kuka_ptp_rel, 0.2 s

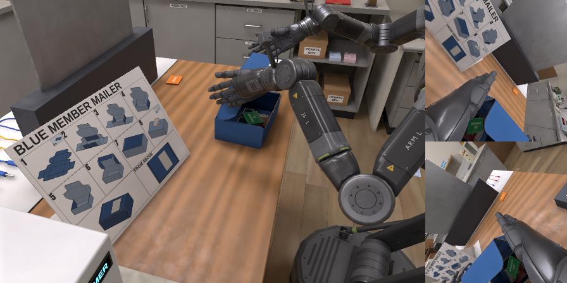R joints 39 39 -42 115 43 -51 124, 519 -55 244, 26 95 -19, 80 -32 -50, 30, tips 56 104 75, 27 144 97, 4 153 102, -17 145 97, -40 123 85. L joints 17 40 -16 126 35 -61 126, 500 168 244, 52 -84 -18, -67 -53 52, 30, tips 56 -104 75, 27 -144 96, 4 -153 102, -18 -145 97, -40 -123 85. Torso joints 379. Base. Camera 142 959 637, 40 -70 -59, -87 -49 0

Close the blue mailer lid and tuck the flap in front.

R: PTP_REL {A1 0.31, A2 -3.23, A3 -0.53, A4 -0.42, A5 -3.11, A6 -1.93, A7 2.01}
R: GRIP(29.8)
L: PTP_REL {A1 0.91, A2 -2.12, A3 -1.61, A4 0.55, A5 -2.52, A6 -1.66, A7 0.91}
